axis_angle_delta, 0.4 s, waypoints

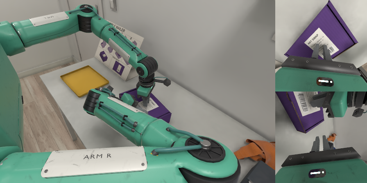R 530 -94 163, 80 -13 -58, 59 4 81, 12. L 613 16 95, 5 -1 -100, -79 -61 -3, 16. Base. Camera 294 -460 660, 37 66 -65, 88 -47 2

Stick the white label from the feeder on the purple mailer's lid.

right position: 1.0 -4.0 1.1; rotation: 0.04 0.99 -0.17 2.8
left position: -0.7 -0.1 0.0; rotation: -0.07 1.00 -0.01 0.2
base: 0.0 0.0 0.0
